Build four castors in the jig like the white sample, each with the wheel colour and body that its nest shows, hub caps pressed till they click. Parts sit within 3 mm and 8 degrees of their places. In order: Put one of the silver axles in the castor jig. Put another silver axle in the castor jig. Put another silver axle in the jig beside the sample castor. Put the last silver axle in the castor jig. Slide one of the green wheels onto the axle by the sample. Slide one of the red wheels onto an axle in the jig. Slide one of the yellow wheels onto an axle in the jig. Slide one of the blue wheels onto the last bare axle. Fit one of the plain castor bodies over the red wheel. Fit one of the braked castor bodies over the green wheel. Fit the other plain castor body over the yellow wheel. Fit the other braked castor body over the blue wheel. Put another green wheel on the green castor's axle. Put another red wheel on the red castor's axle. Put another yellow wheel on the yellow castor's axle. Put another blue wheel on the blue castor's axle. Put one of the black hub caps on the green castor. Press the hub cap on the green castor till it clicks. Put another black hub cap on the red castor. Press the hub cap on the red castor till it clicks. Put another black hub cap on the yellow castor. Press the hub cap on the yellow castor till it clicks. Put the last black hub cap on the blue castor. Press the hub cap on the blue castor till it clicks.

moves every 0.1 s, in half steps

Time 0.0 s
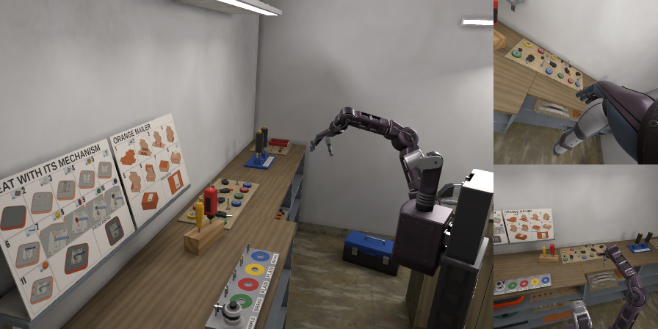C518 R588622670500600500420500560081t513490603i518589604m503590605r489590602l476588586e671599649

R499500498
R499494498
R501484497e500484500
R500470496e503466501
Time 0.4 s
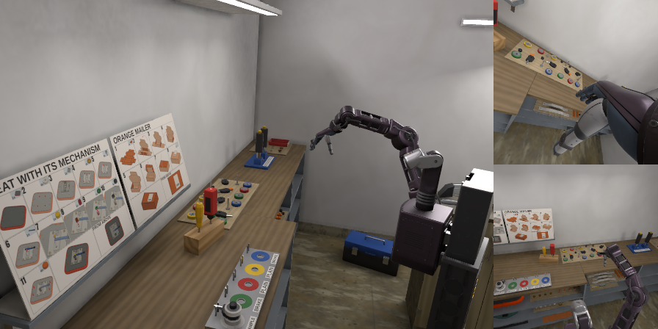C518 R588620670500600500420500560081t513490603i518589604m503590605r489590602l476588586e671598649

R500454496e500454500
R499444498e497454499
R499444498e496456497
R499452498e497458499
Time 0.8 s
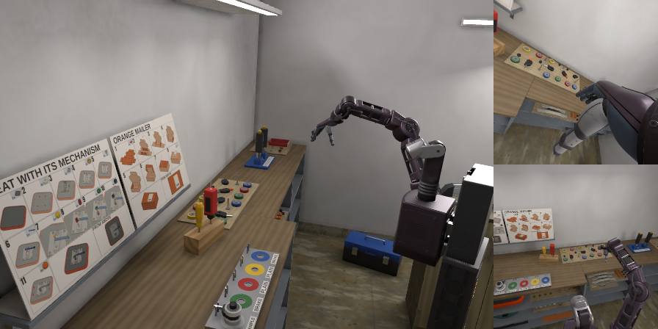C518 R588609670500600500420500560081t513490603i518589604m503590605r489590602l476588586e671589649

R500456496e500458500
R500460496e503458501
R501458497e503456501
R499458498e501456502
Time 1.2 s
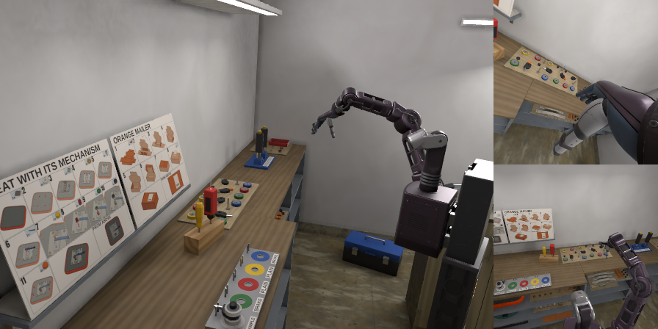C518 R588600670500600500420500560081t513490603i518589604m503590605r489590602l476588586e671580649

R499456498e501456502
R499462498e504456503
R501474497e505464502
Re504482503
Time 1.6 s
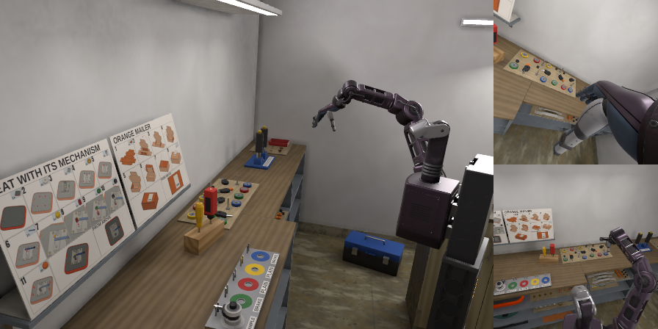C518 R588594670500600500420500560081t513490603i518589604m503590605r489590602l476588586e671571649

hold
hold
hold
hold
B500500501
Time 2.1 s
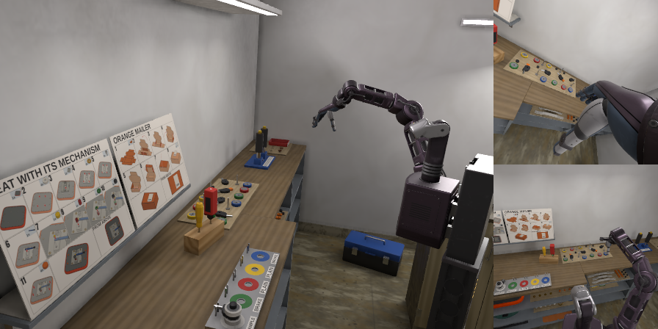C518 R588594670500600500420500560081t513490603i518589604m503590605r489590602l476588586e671571649

B501497505
R498498496 B503493512
B505489520
B507485528
